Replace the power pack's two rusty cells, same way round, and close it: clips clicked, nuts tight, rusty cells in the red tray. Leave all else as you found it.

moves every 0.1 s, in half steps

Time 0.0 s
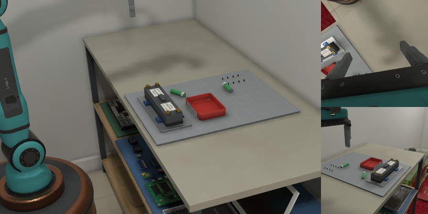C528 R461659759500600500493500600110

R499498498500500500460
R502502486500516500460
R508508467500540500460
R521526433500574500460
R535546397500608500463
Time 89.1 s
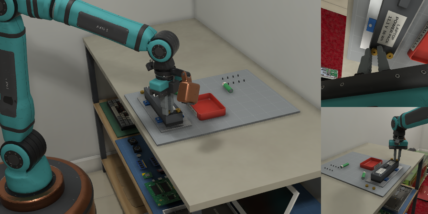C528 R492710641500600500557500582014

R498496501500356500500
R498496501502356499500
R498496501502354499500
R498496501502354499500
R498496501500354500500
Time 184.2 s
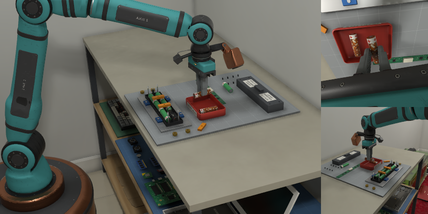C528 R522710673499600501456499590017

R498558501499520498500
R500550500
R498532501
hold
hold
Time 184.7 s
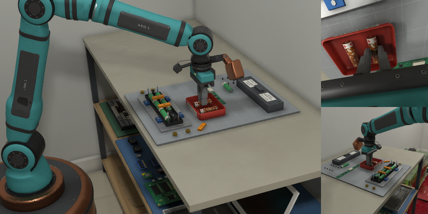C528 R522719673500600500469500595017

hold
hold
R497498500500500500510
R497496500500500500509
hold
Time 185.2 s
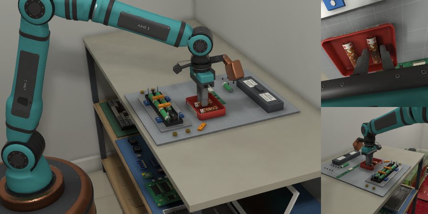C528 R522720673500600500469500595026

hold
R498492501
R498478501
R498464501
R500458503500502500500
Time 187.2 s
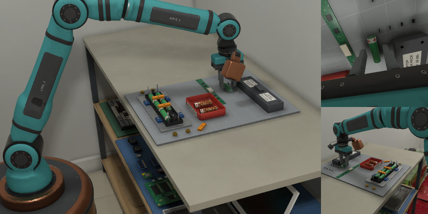C528 R548720706500600500596500528037

hold
hold
R500498500
hold
hold
hold
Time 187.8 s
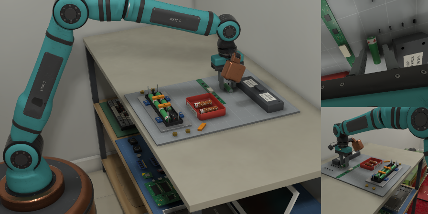C528 R548721706500600500596500528037

R497496500500500500495
hold
hold
R499498498500500500495
hold
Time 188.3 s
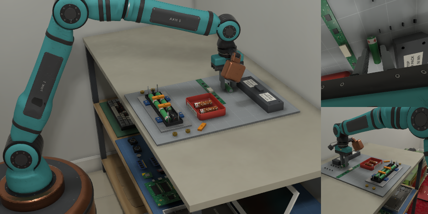C528 R548721705500600500596500528027

R500498500500500500495
R498496501
R498496501500500500495
hold
R497498500502500499495
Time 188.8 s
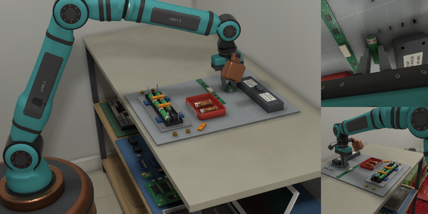C528 R548721706500600500596500528017

hold
hold
R499488498
R499474498
R499452498
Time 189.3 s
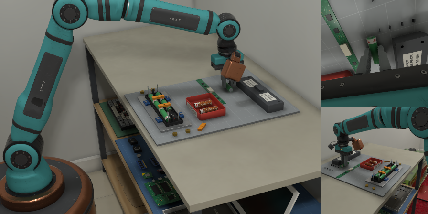C528 R548719705500600501596500528017

R496430498500498500500
R487428489500482500500
R472446471499456498500
R450468447500426497500
R427484424502400496500
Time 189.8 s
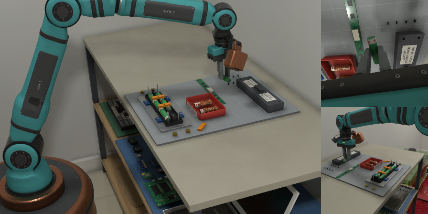C528 R543709700501600501585499552017

R411492409505384497500
R403496402503378498500
R402498400503376498500
R402498400503376498500
R399498400504376499500
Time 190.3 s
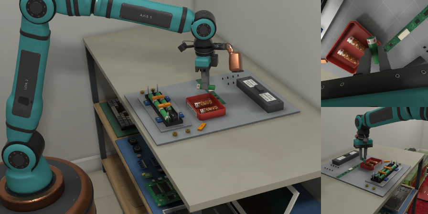C528 R524709681501600504518496598017

R399496400504376499500
R399498400506374501500
R403498402504374502500
R406498405504372502500
R414496414502370503500
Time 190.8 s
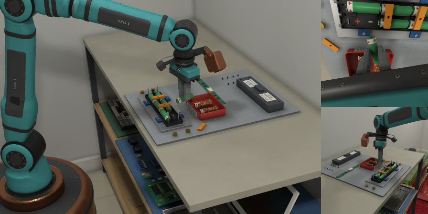C528 R506709663496600506443493582017

R431496431502366503500
R452498453501362504500
R474504474502360506500
R487510489499368506500
R493516497499394506500
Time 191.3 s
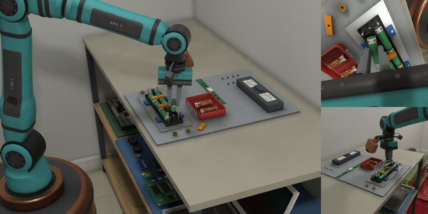C528 R497709654490600500400490502017

R496520501498424504500
R496516501500458503500
hold
hold
R498498501
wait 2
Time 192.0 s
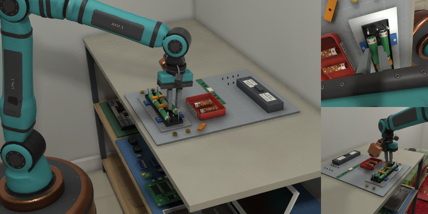C528 R496713654489599496406488468017

R498502501493500497500
R497510500484500494500
R497514502483500493500
R495514503
R496514505499500498500
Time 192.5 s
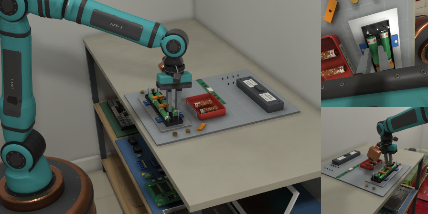C528 R496715654492599488405489469017

R497514502508500501500
R497514500513500505500
R497512500513500505500
R497508500510500503500
hold
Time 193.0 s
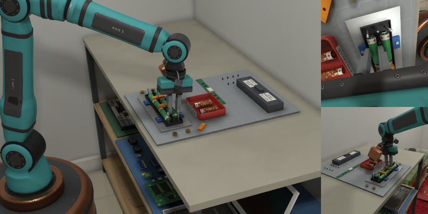C528 R496718654489599496406489468017

hold
hold
R498498501500500500510
R501496502500500500503
R502484503
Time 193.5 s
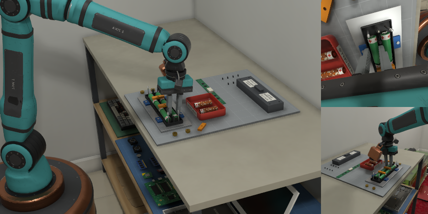C528 R496718654490599496406489468020

R501468502
R507444503500502500500
R512428499500506500503
R528436485500524497500
R546456468501544494500
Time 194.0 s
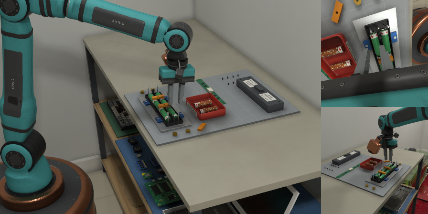C528 R498708653490599497405489472023

R573486443500572490500
R590510426501590487500
R595536423500596486500
R584556428498588487500
R560570450497564490500
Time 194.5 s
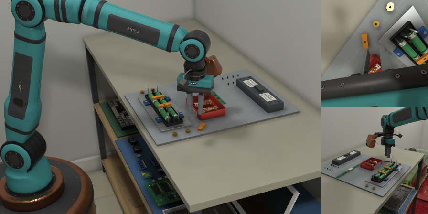C528 R514711640497600501404496527023

R535572470497540492500
R515560487
R505544497
R500524500
hold
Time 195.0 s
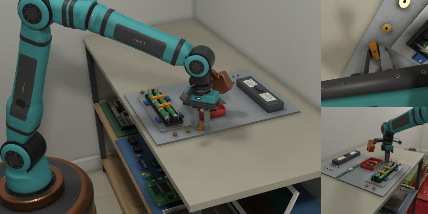C528 R519723636500600500410500544023

hold
hold
hold
R498498501500500500477
hold
hold
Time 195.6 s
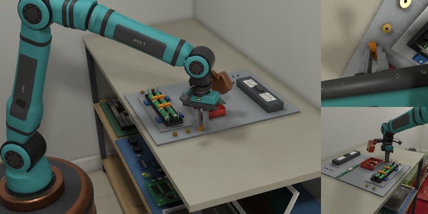C528 R519723636500600500410500544013

hold
R497488502
R495470503499502498500
R480440509499518498500
R455410522499542498500
R417402539500572500500
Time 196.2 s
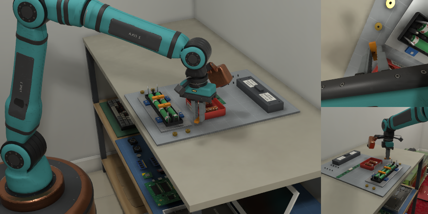C528 R517716637500600500414500551013

R385418555500598500500
R375452559500606500500
R389486552500594500500
R421516537501568502500
R456538521501540502500
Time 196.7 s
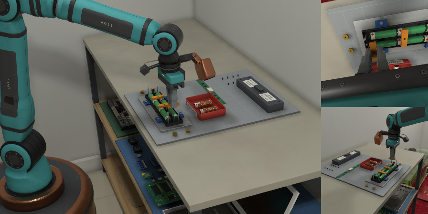C528 R495708647500600500464500593013

R480540509
hold
R497510502
hold
hold
hold
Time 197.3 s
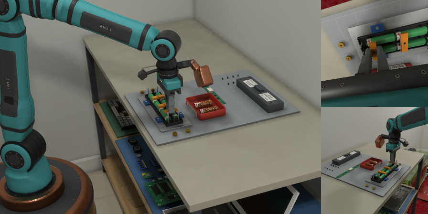C528 R494712648500600500468500595013

R497502500
R497506500
R497510500
R498514501
R498518501
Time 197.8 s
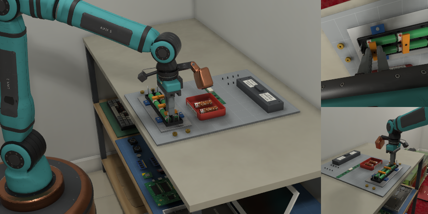C528 R494714648500600500468500595013

R498520501
R498520501
R498520501
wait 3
R498512501
R498504501
R498498501
R498494501
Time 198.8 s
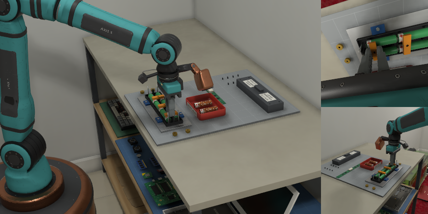C528 R494715648500600500468500595013

R498492501
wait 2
R498492501499500498510
R498492501499500498507
hold
R498496501
R498494501
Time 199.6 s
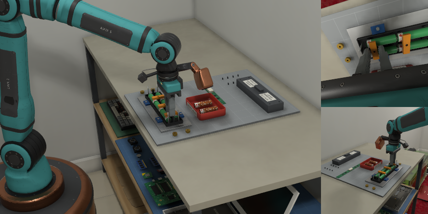C528 R494715648500600500468500595020

R498482501
R498470501
R498464501
R499464506500496500506
R511474522500484500500
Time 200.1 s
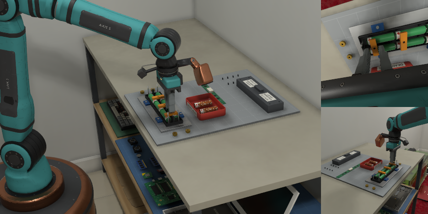C528 R494710648500600500468500595026

R526484543500468500500
R546494575500444500500
R563498602500422500500
R576498620500404500500
R581498629500396500500
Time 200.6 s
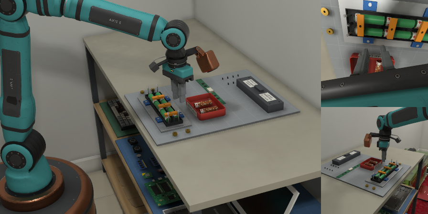C528 R503708662500600500434500575026

R584498632500392500500
R583498635500392500500
R584498636500392500500
R583500635503394500500
R578514624503402500500
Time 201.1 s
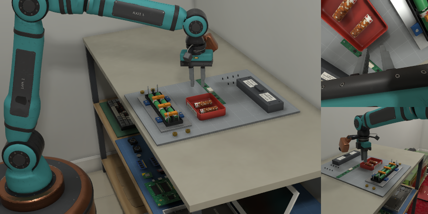C528 R521708689500600499401500510026

R569532608503416500500
R548556578502440499500
R530570550500462500500
R512564524
R503550508
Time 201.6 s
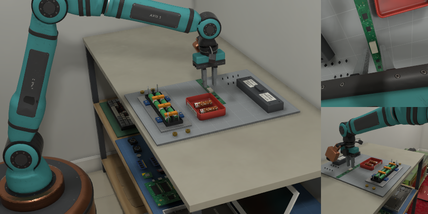C528 R531719704500600499405500469026

R501526502502498499500
hold
hold
R497500500
hold
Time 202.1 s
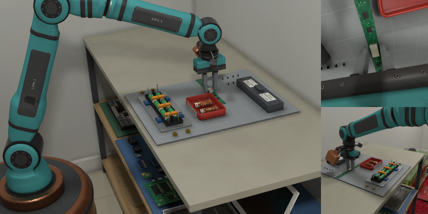C528 R531722704500600500405500468026

hold
R497498500500500500494
hold
hold
R500496500500500500494
hold
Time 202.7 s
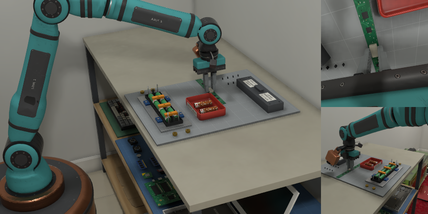C528 R531722704500600500405500468015

R500498500500500500495
hold
R497498500500500500495
R497488500500500500504
R497474500
R494448495
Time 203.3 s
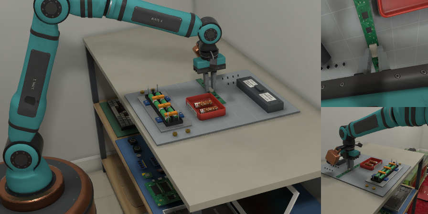C528 R531721704500600500405500468015

R485418489
R465406471
R434412449
R408438426
R389464409
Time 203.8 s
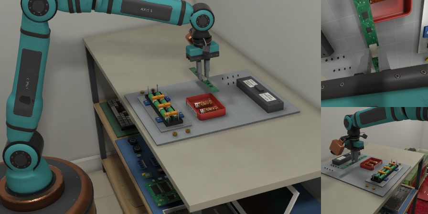C528 R525707699500600500405500468015

R380484404
R377494399
R375498400
R377498403
R391500416
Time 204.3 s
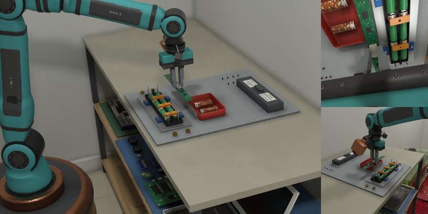C528 R499705678500600501405500468015

R415504433
R443514455
R470526475
R486526490
R494520499
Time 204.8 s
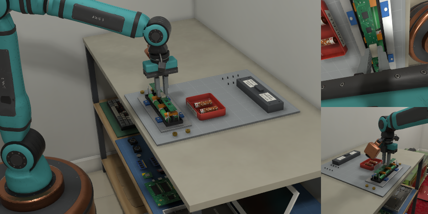C528 R487708669500600500405500468015

hold
R498500501
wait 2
R498502501
R497506500
R497510500
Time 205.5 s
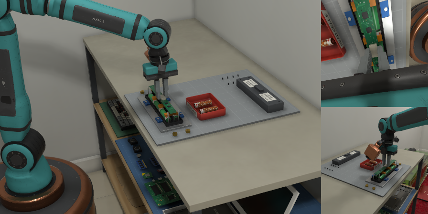C528 R487710669500600500405500468015

R497512500
R498512501
R498512501
R498508501
hold
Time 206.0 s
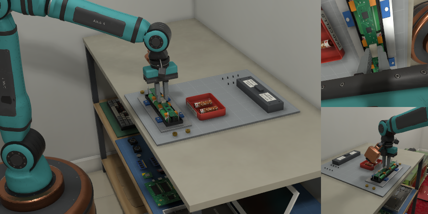C528 R487713669500600500405500468015

hold
hold
R498498501500500500511
hold
R500496500
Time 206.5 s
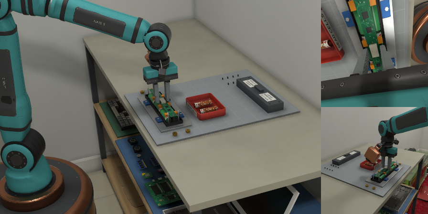C528 R487713669500600500405500468026

hold
R499494498
R497484500
R500472500
R516468506
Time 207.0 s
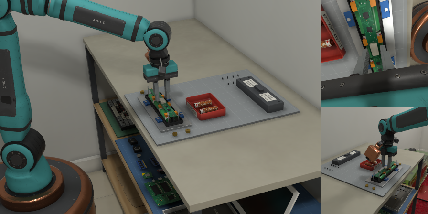C528 R487710669500600500405500468026

R541474510
R580484519
R613492525
R638498529
R650498531
